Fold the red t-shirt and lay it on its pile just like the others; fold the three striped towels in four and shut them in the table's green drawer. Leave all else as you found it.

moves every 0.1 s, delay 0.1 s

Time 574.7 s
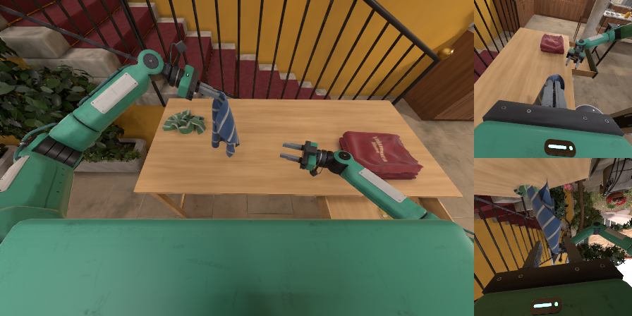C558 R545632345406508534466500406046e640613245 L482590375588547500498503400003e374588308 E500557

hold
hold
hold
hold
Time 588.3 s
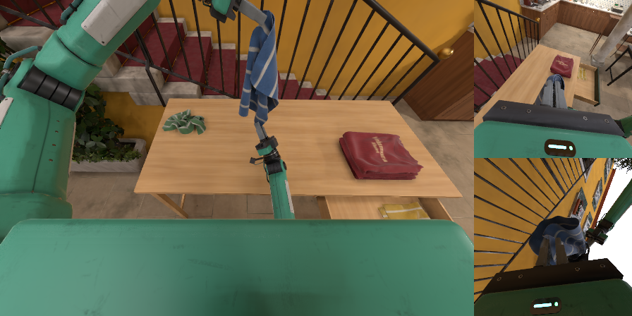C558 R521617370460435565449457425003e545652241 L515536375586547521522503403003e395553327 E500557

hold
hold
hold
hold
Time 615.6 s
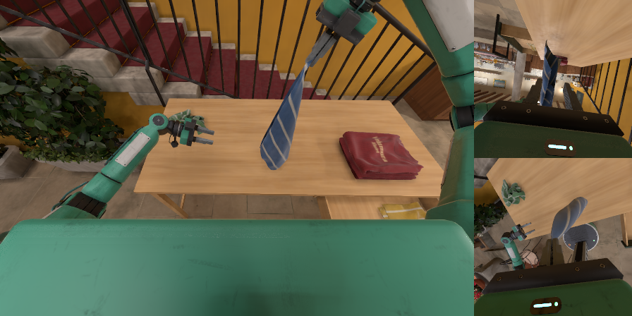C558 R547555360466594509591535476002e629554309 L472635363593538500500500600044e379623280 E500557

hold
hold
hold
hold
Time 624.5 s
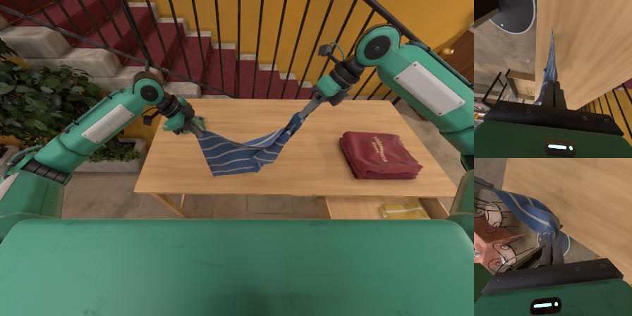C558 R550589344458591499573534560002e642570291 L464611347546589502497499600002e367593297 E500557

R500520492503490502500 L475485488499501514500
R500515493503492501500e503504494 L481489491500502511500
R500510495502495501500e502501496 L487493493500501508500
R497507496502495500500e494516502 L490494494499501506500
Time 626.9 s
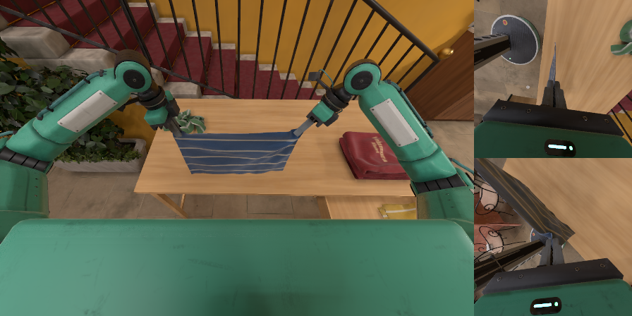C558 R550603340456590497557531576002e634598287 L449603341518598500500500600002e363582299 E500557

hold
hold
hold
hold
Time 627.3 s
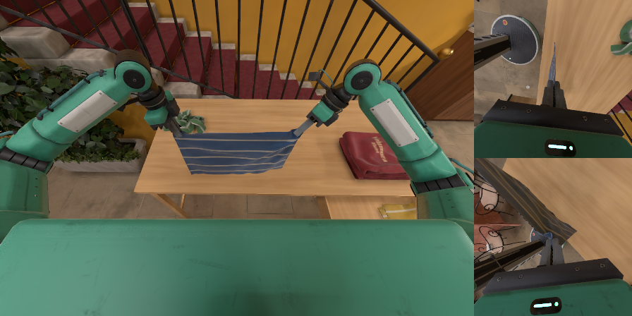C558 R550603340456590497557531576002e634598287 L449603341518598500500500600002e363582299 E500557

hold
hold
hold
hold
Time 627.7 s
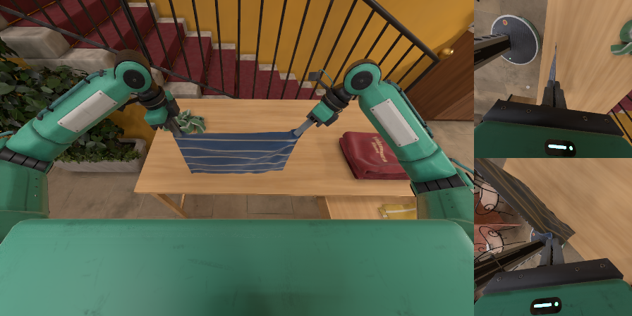C558 R550603340456590497557531576002e634598287 L449603341518598500500500600002e363582299 E500557

hold
hold
hold
R499501484498502497500 L499501484499501501500e492489496
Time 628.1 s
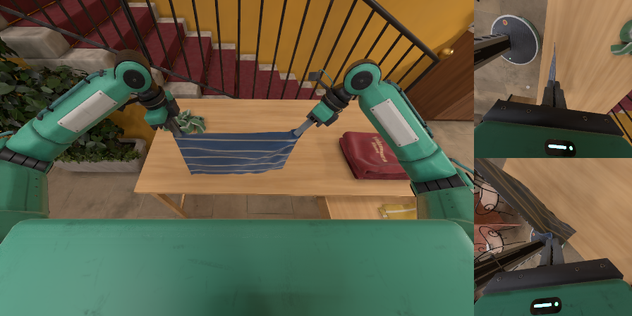C558 R550603340456590497557531576002e634598287 L449603341518598500500500600002e363582299 E500557

R498503470496504494500 L498504470498501502500e487486491
R498504464495504493500e511488494 L497505463498500502500
R499505463495504493500e513484494 L497505463498500501500
R499505464494505493500e508491496 L498505465497500502500
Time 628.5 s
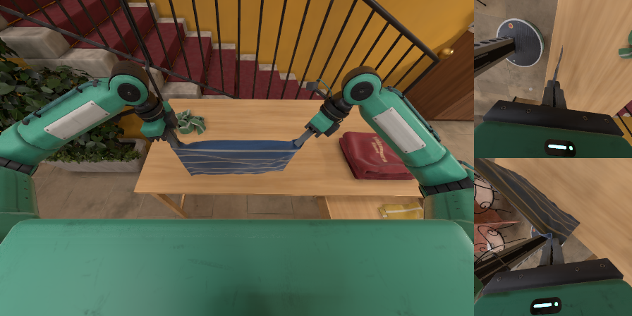C558 R549605327465593493565530570002e639594284 L449605327516599498500502600002e358579294 E500557

R498505466494505494500 L498506466497500502500
R499508470494503496500 L498509470496501501500
R500511473494502498500 L499511473495501500500
R501512474494502499500 L500512474495501500500
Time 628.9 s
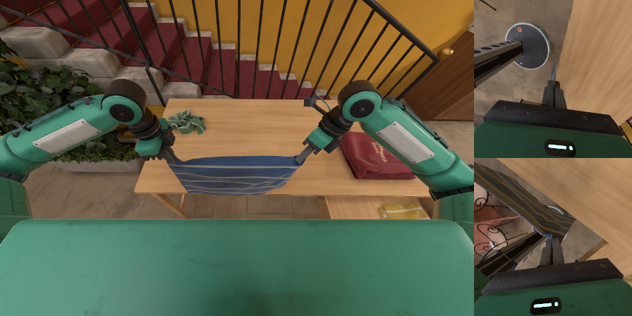C558 R549608315470595488570531564002e640593282 L448608315514599493501507600002e356579291 E500557

R501512474495502500500 L500512474495500501500
R501512474495502500500 L500512474495500501500
R501513476495502499500 L500513476496501500500
R500518484496502499500 L499518484497501500500
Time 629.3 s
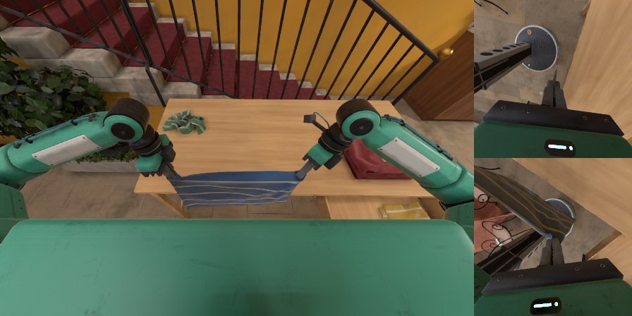C558 R549614304469593481572535559002e643594275 L448614304514598486501514599002e354582287 E500557

R500524493497502499500 L499523493
R501526497497502499500 L500525498499500500500
R501526498498502499500 L500526498
R501526497498502499500 L500525497500500500500
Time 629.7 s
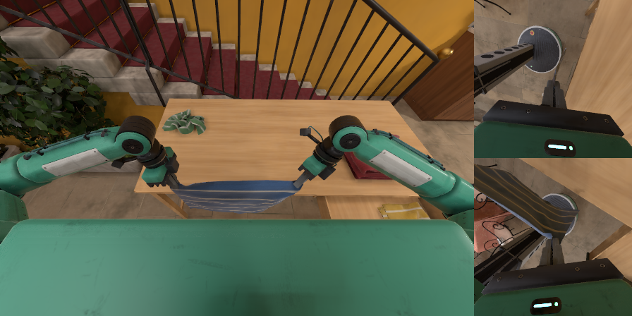C558 R549624301470593478575538555002e644596270 L448625302514598483502517599002e354585283 E500557

R500524498 L499523498
R500516510499502499500 L499515510
R500508522500503499500 L500508522
R500504528500503500500 L500504528501500500500
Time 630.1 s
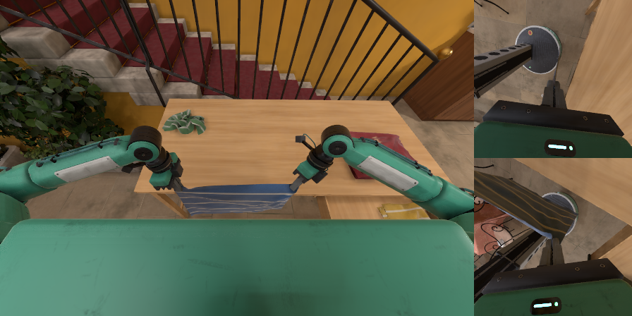C558 R549633306470593477577538551002e643600270 L448634306514598483502517599002e354589283 E500557

R501503528500503499500 L500503529
R500503527501503499500 L500503527
R500503526501502499500 L500503526502500500500
R500503526501502499500 L500503527
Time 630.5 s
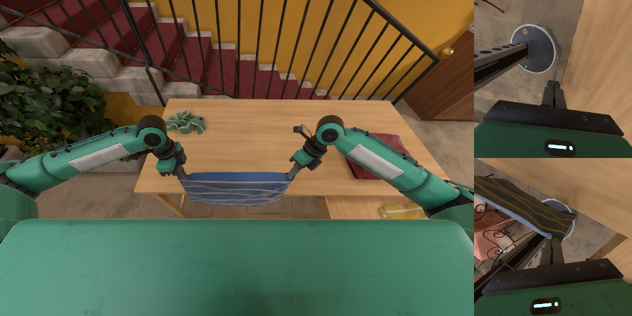C558 R549635317469593478579538548002e640602274 L448635317514598484502516599002e357590285 E500557

R500504527501503499500 L500504527
R500509526500504499500 L500508526
R500513525500504499500 L500512525e508502511
R500514524499503499500 L500514524
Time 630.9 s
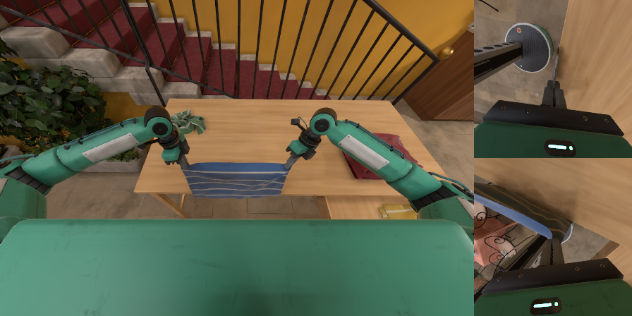C558 R549638329470593479582537544002e635604279 L448639329514598485502515599002e360592289 E500557

R501514524499503499500 L499515524499500500500
R500515524500504499500 L500515524
R500515524500504499500 L500514524
R500515524499504499500 L500514525500500501500
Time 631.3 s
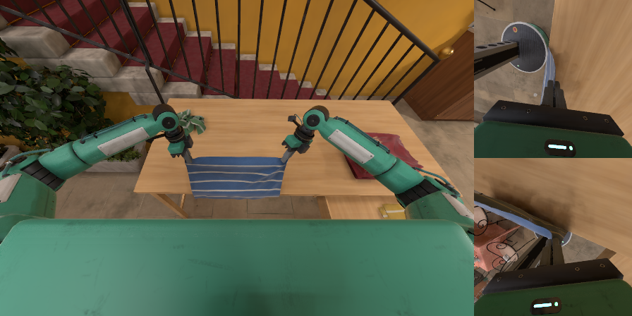C558 R549645340469593479584537540002e630607284 L448645340514598483502517599002e365593294 E500557

R500514524499504499500 L500514525499500501500
R501513523500504499500 L500513523498500500500
R500511522500503499500 L500511522
R500510521500503499500 L500510521499500500500
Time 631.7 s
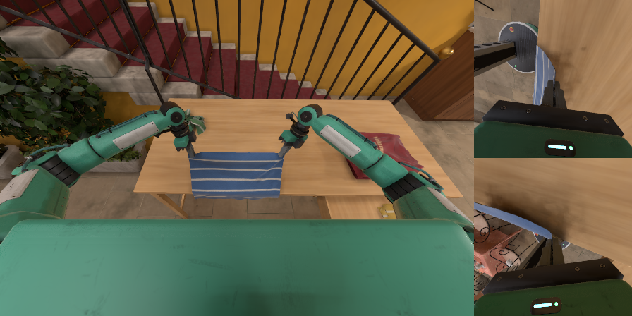C558 R549651351469593479587536534002e625609289 L448652351514597481502519598002e370596299 E500557

R500510521500503499500 L500510521498500500500
R500510522499503499500 L500510521498500500500
R500510522499504499500 L500510522498500500500
R500510521500504499500 L500510522498500500500
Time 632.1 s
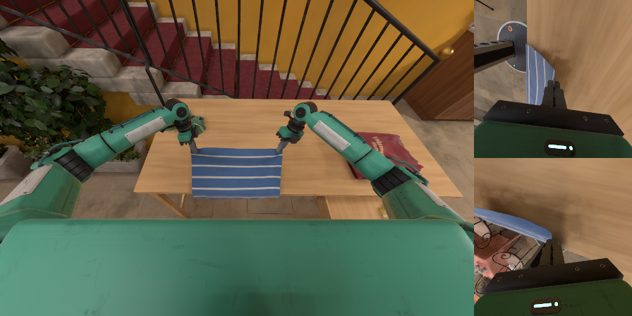C558 R549656361469593479589536529002e619610294 L448657361514597478502522598002e377598303 E500557

R501510521500503499500 L500509522
R500509521499503499500 L500508521499500501500
R500507521500503499500 L500507521
R500506521500503499500 L500507522
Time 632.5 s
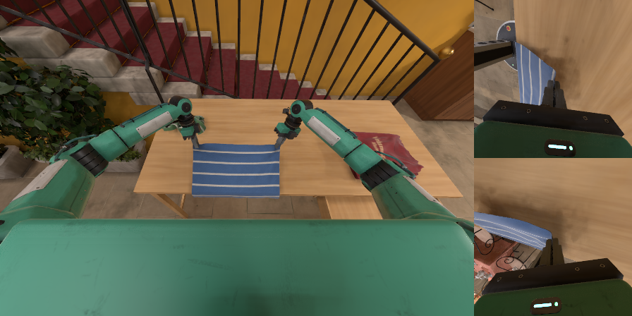C558 R549661371469593479590535524002e613610300 L448661371514596475502525597002e384599309 E500557

R500506521500503499500 L499506522500500500500
R500506522500503499500 L500506522
R500506521499503499500 L500506521499500500500
R500504520 L500505520
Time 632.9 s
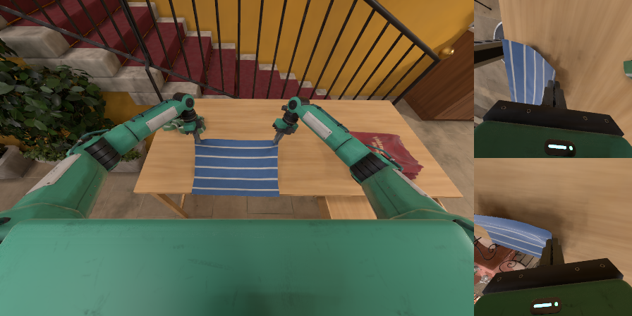C558 R549664382469593479592535519002e603608307 L448665382514595474502526596002e395598315 E500557

R501502519500502499500 L500502519
R501501519500503499500 L500501518
R500501516 L500501517
R500500509500501499500 L500500510
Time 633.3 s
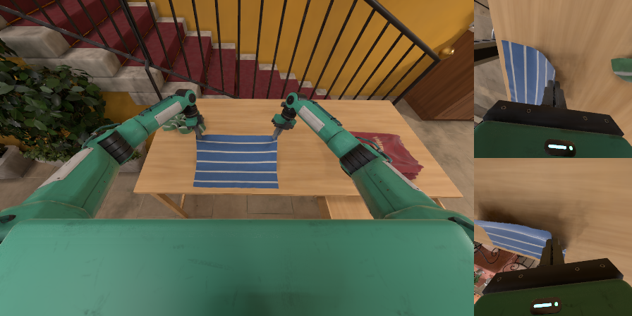C558 R549665389469593479592534516002e598606312 L448666389514595474502526596002e402597319 E500557

R500500502
hold
hold
R500498499501500500500
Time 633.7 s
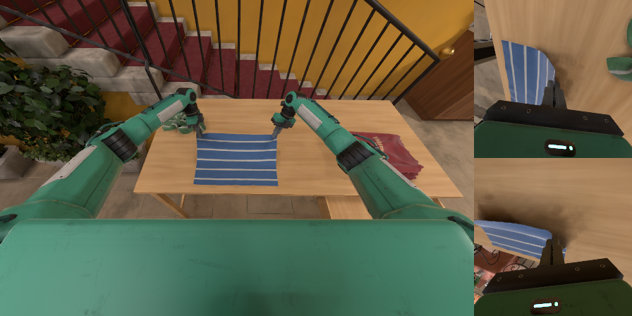C558 R549666391470593479593534516002e595605314 L448666391514596474502526597002e405596321 E500557

hold
hold
L500499499
hold
R500499495501500499500 L499499496502500500500e497498500
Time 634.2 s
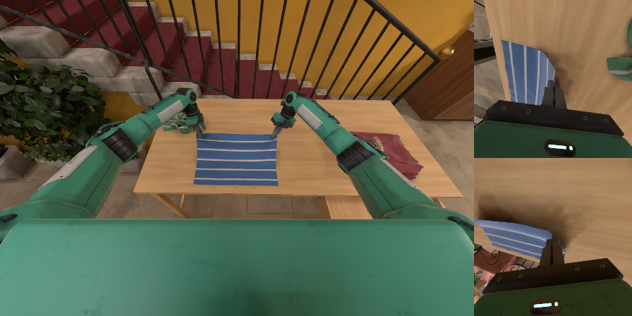C558 R549666391470593480593534516002e595605313 L448666391514596474502526596002e405596321 E500557

R499499487504498499500 L499499488507501501500
R499498480506497498500 L498498481510501502500
R498497476507497498500 L498497478511501502500
R498497476507496498500 L498497479511501502500
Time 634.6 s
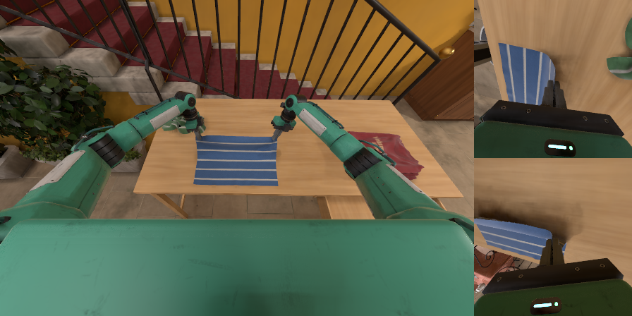C558 R548665384473595486593530522002e604609307 L448666385511599487502513599002e392598314 E500557

R499499477507496498500 L498498480511501502500
R499500479507496498500 L499499481511501501500
R499502479507495499500 L499503481510500501500
R499504480508495499500 L499505482510500500500
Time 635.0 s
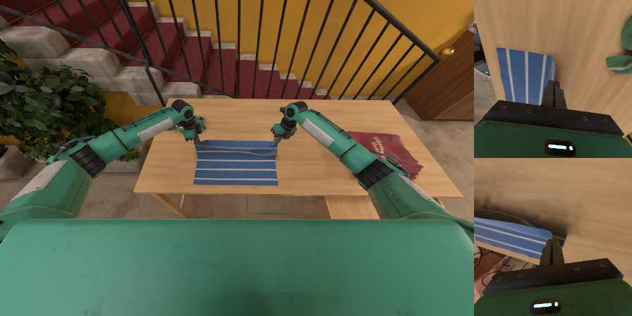C558 R547665376476597495592525530002e610611301 L447666378509600502504498600002e383599308 E500557

R500505480508495500500 L499505482510500499500
R500505480508494500500 L499505482511499499500
R500505480508494500500 L499505482511499500500
R499505481508495500500 L499505482510500500500
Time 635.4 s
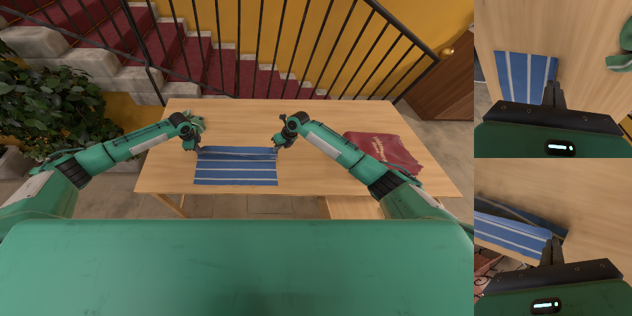C558 R547668367476597506589519542002e619613291 L447669370509598519502480598002e373601298 E500557

R500505481508495500500 L499505482510500500500
R500507480508494499500 L498506482511499500500
R500511480509494499500 L499510482511499499500
R500514480509494499500 L499514482512499499500
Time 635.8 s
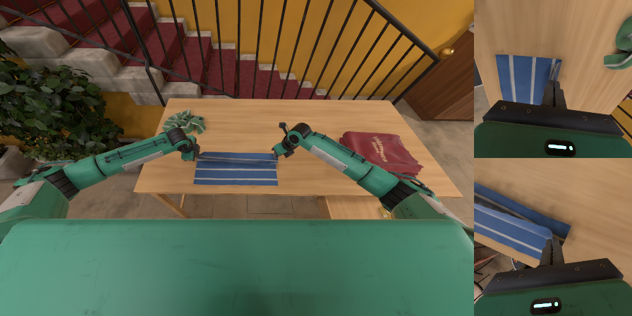C558 R547671360476596515586513550002e624614285 L446671363509594533502467594002e369603291 E500557

R500514480509494498500 L499515482513499500500
R500514480510494498500 L499514481513499500500
R499515479510494498500 L498514481512499500500e494508479
R500515480509493498500 L499514482512500500500
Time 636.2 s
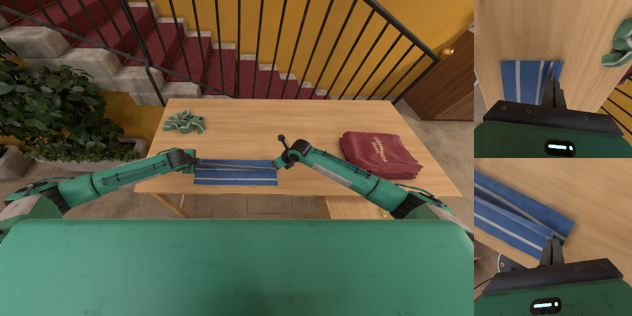C558 R547678352477593527581503558002e628615276 L446678356510586549501450587002e365607282 E500557

R501516482509493498500e508497489 L500516484512500499500
R501517483510494497500e509494494 L500517485511499499500
R501517484510494497500e508495495 L499517486510499500500
R501516486508494497500e505497495 L499516488510499500500
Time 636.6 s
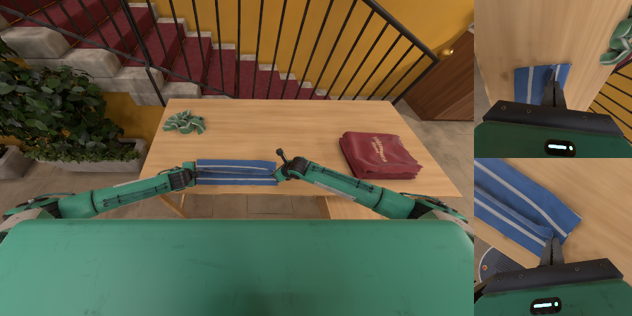C558 R546685344477589538575491566002e632614270 L446686349511577563500437577002e363612272 E500557

R500514490506496498500e501501496 L500514491508499500500
R500511494 L500510495505500500500
L499505498502500500500
R500502499500500500500 L499501500
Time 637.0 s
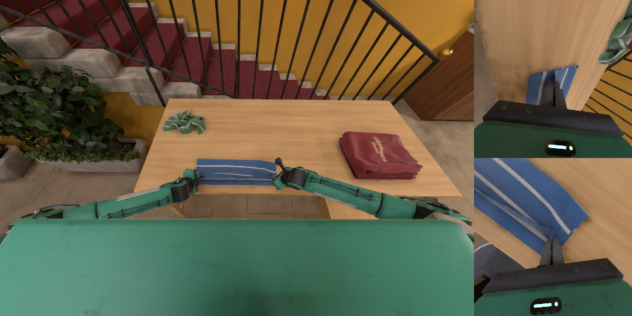C558 R546690341477587544571485568002e633614268 L446691346511570570500429571002e365618266 E500557

hold
hold
R501501498
hold
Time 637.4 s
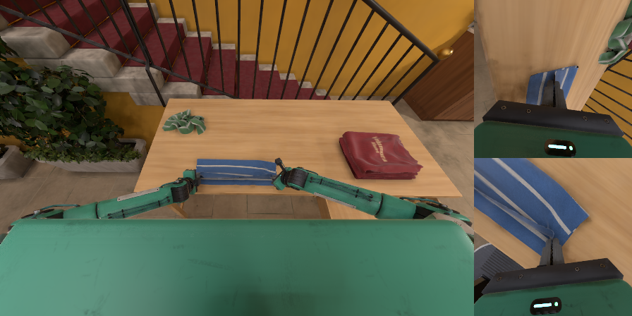C558 R547690341476587544571485568002e634614268 L446692346511570570499430571002e365618266 E500557

hold
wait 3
R500500500 L500498500
R500494508498502500500 L500492506497500501500
R500487518496503501500 L500486512493500501500
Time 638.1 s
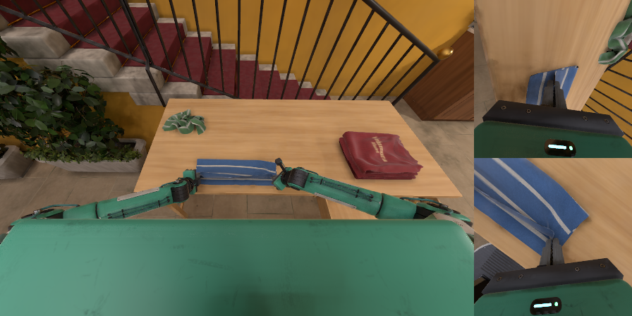C558 R547690341476587544571485568002e634614268 L446691346511571570499430571002e365618266 E500557

R500483523495504502500 L500483514491500500500
R500482523495504502500 L500483514491500500500
R500481521496504501500 L500482514492501501500
R500481521496504501500 L500482514492501501500
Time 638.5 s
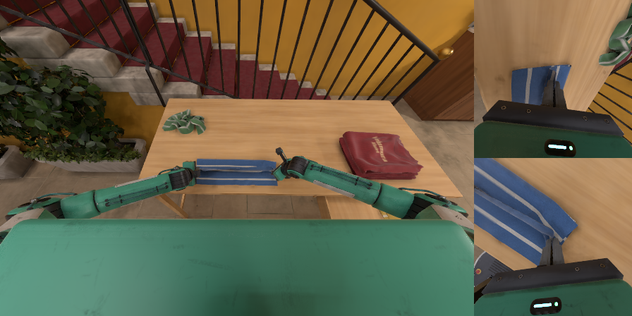C558 R547684350476589539575491566002e632612274 L446685352510578561500438579002e364613273 E500557

R500485523495505502500 L500485516491501500500
R500488524493506502500 L500488519490500500500
R501490524492506502500 L501489520489500501500
R501489524493506502500 L501490520489501501500
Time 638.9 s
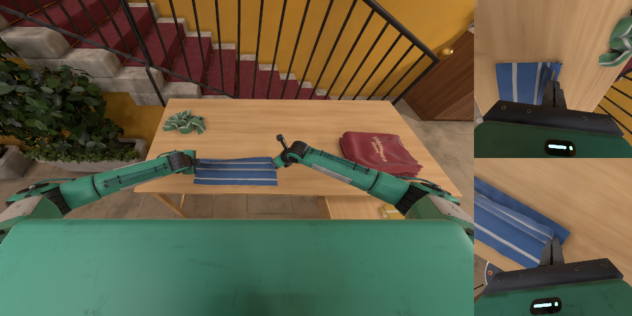C558 R547678360477591534580498560002e629610283 L446679360510586550501450586002e365608283 E500557

R501489523493507502500 L501490519489501500500
R501491523493507502500 L501491519490500500500
R500501521495506502500 L501500518494500501500
R500510516498505502500 L500509514e511501511
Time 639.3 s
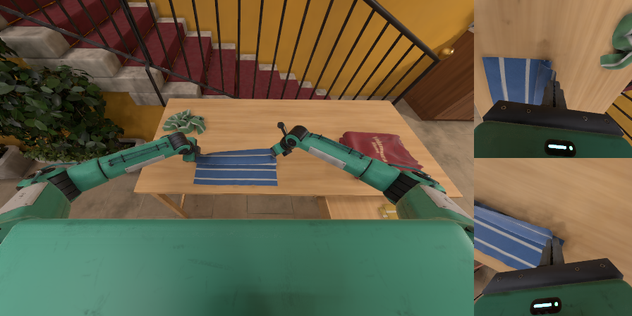C558 R547674372476594525586508551002e623609292 L446675370510593534502465594002e371604294 E500557

R500509502503501500500 L499510500504500500500e501503498
R500504487508496498500 L499505486508499499500e492504487
R500502479510493497500 L499502478509499499500
R500502479511492497500 L499501479510500500500
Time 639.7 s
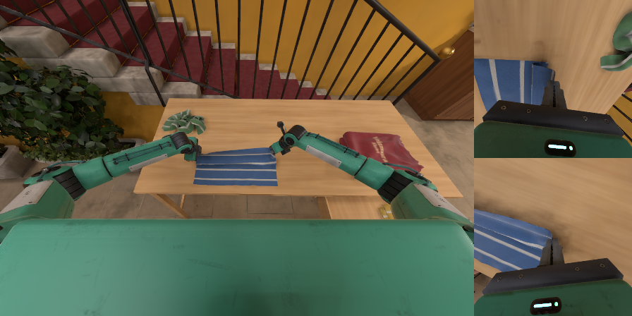C558 R547678371477593530585505552002e625610287 L446679368510591540501459591002e369605289 E500557

R499503481510492497500 L499503481510500500500
R500504482510492497500 L499504481509499500500
R500508480510492496500 L499508481510499500500
R500512478511491495500e509499488 L500512480511499499500
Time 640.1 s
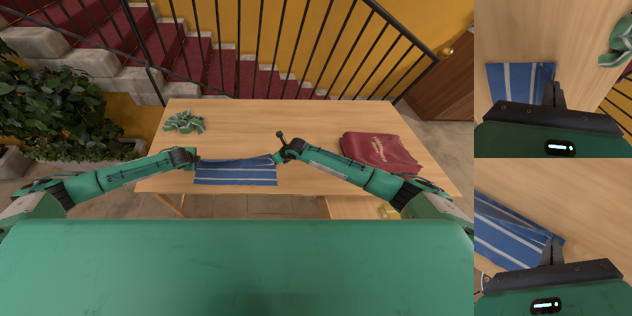C558 R547680364477588541578491562002e629611281 L446680360510584553501447585002e366609281 E500557

R500514478512490494500e508499489 L500514479512500499500
R501515479512490494500e506501489 L499515480512500500500
R500517482512492495500e503503491 L500516483511499500500
R501517487511494495500 L500516487509499499500
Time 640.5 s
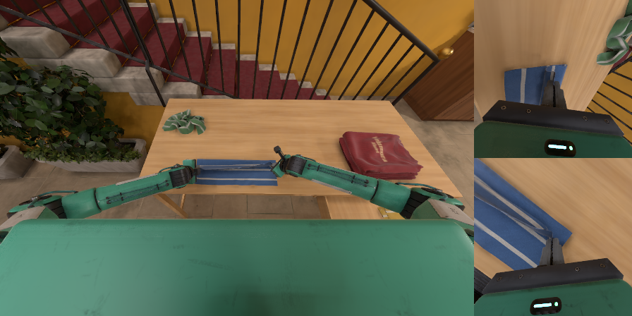C558 R547686355477582553567473569002e632611276 L446687352510574567500433574002e365615270 E500557

R501511493506496497500 L500510493506500500500
R500503497
L499500500500499500500
hold
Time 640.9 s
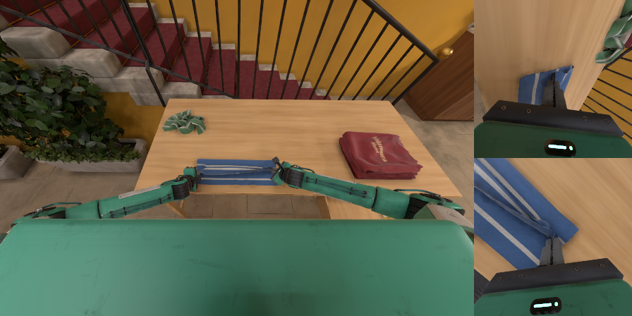C558 R546690353477578559563466570002e632612274 L446691350511569572500428569002e366618267 E500557

L500500499
R501500499
hold
hold
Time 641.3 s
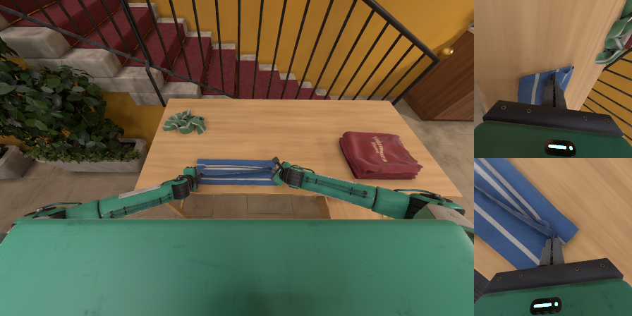C558 R546690353477578558563466570002e632612274 L446691350510569571499428570002e366618267 E500557

hold
hold
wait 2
R500488504495503502500 L500488505495500500500
R500476509489507504500 L500477511490501501500
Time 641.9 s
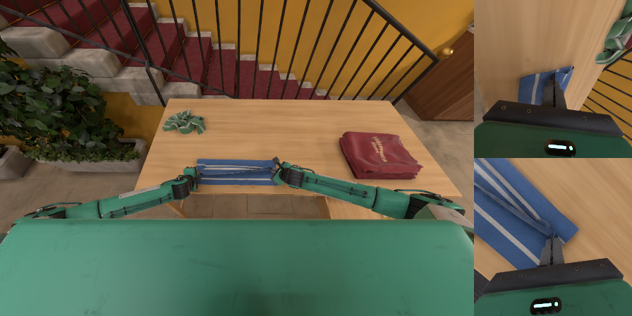C558 R547690353477579558563467570002e632612274 L446691350510570571499429570002e366618267 E500557

R500471512487508505500 L499472513488501501500
R499472511487508505500 L500472512487501501500
R499471510487508505500 L500471512487501501500
R500471509487508504500 L500472512488501500500
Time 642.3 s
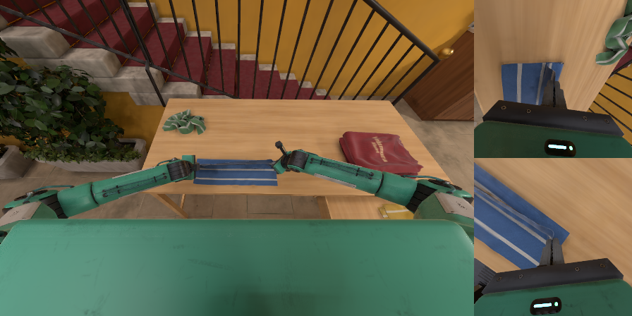C558 R547677358477587543574488566002e633604283 L446677356510583555501445584002e364608279 E500557

R501477512487508503500 L500477514488500500500
R501484514487508502500 L501484515487500501500
R500487516488508502500 L502487516487501501500
R501487515488508502500 L501487517487501501500
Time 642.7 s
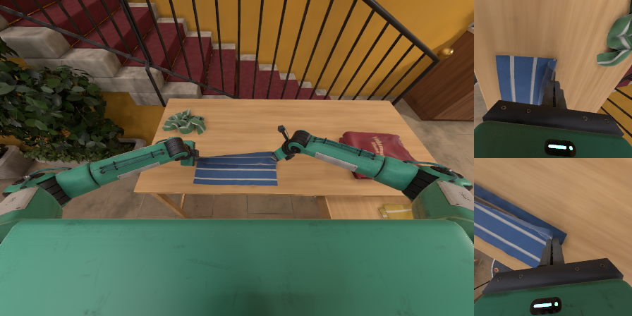C558 R547669364477593528582503557002e631599291 L446669363510592538502462592002e366602289 E500557

R501486514488507502500 L501486516488501501500
R501485515488507502500 L501485515488501501500e513489524
R501485515488508502500 L501485515487500500500e515489525
R501487515488508502500 L501487517487500500500
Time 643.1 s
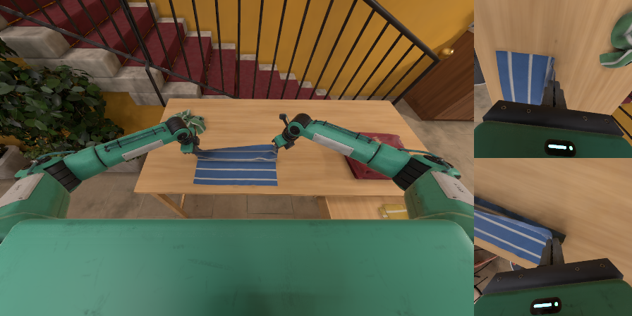C558 R547664370477596514587514548002e627598296 L447664370509597522503477597002e370599296 E500557

R501495517488507502500 L501495519487501501500
R502503518488507502500 L501503521487501501500
R502506520488507502500 L501507522487500501500
R501506520487507502500 L501506522487500501500
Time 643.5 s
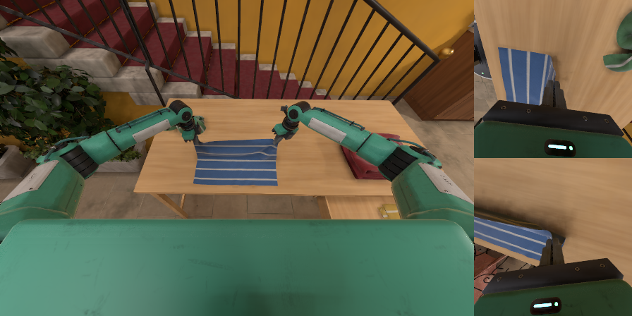C558 R548663379474596496591526532002e617597305 L447664380509600500504500600002e383597309 E500557

R501506519488506502500 L501506521487501501500
R501507518489506502500 L501506521488501501500
R501509516493505501500 L501509517492500501500
R500511513497504500500 L500511513497500501500
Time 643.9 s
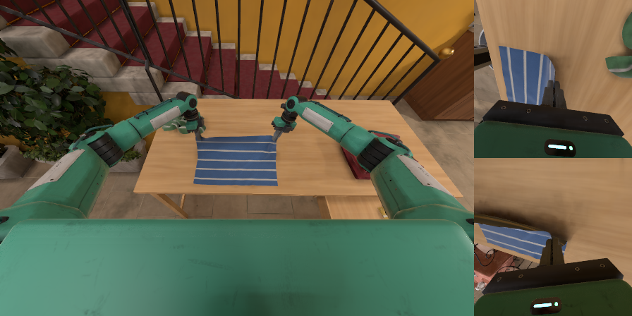C558 R548666386470594483592533520002e607598311 L448667388508598483504517598002e395596316 E500557

R500512511500503499500 L499512511499500500500
R500512511500503499500 L499512511499500500500
R500512511500503499500 L500513512499500500500
R500510509501502499500e483491512 L500513511
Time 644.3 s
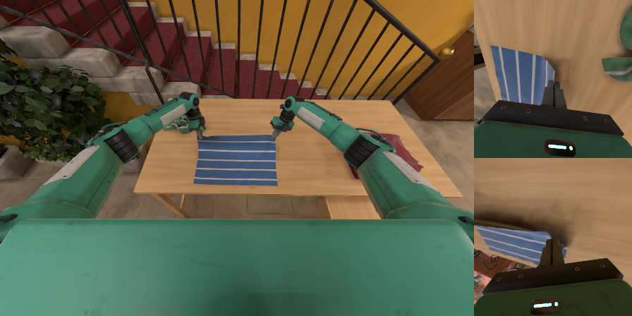C558 R548673393469594483593533515002e597599316 L448674394508598480505520598002e408597322 E500557

R501506499505500498500e505490503 L499507499505500501500
R501502487509497497500 L499501485511499501500
R500500478510495497500 L498498477513499500500
R499498478511494497500 L498497477513499499500
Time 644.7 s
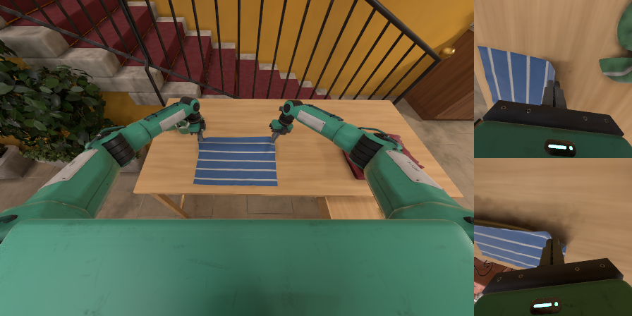C559 R548676390473596490594529520002e601597315 L447676392507599490504510599002e402599318 E500557

R499499479511494498500 L498499479512499499500e467503480
R500501479511495498500 L499501480512500499500
R500500480510495498500 L499501481512500499500
R499500479508494499500 L499500480511499499500
